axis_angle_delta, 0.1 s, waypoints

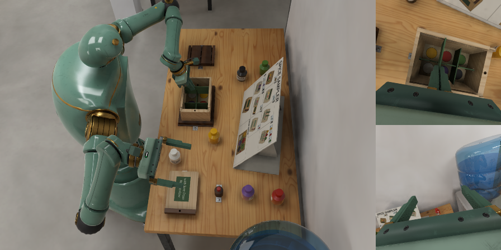R 377 -485 1335, 96 -22 -17, -24 -97 -9, 110. L 408 118 953, 37 -5 -93, -12 -99 0, 2. Base. Camera 441 -973 2264, -4 56 -83, 100 -5 -8

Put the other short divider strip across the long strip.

right position: 0.0 0.0 0.0
left position: -0.1 0.0 -2.6; rotation: -0.14 0.08 -0.99 2.8; gripper: 0.0
base: 0.0 -0.1 -0.1
